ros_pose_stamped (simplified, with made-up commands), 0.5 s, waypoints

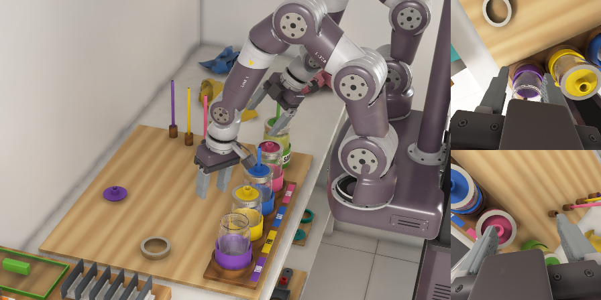R 362 -153 232, 50 13 -85, 76 -53 37, 86. L 401 161 209, 15 -1 -99, -58 -81 -8, 49. Base. Camera -24 1515 1211, 24 -81 -53, -96 -29 2
right_pose: {position: {x: 0.3618, y: -0.1526, z: 0.2323}, orientation: {x: 0.835, y: 0.479, z: 0.261, w: 0.072}}
right_gripper: {position: 0.0862}
left_pose: {position: {x: 0.4012, y: 0.1608, z: 0.2087}, orientation: {x: -0.949, y: 0.305, z: -0.072, w: 0.017}}
left_gripper: {position: 0.0485}
base: {forward: 0.0000, left: 0.0000, turn_left: 0.000}

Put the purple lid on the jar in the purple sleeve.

right_pose: {position: {x: 0.4434, y: -0.1992, z: 0.2405}, orientation: {x: 0.731, y: 0.648, z: 0.156, w: 0.145}}
right_gripper: {position: 0.0375}
left_pose: {position: {x: 0.5184, y: 0.1076, z: 0.1778}, orientation: {x: -0.952, y: 0.257, z: -0.166, w: 0.014}}
left_gripper: {position: 0.0458}
base: {forward: -0.0001, left: -0.0002, turn_left: 0.000}
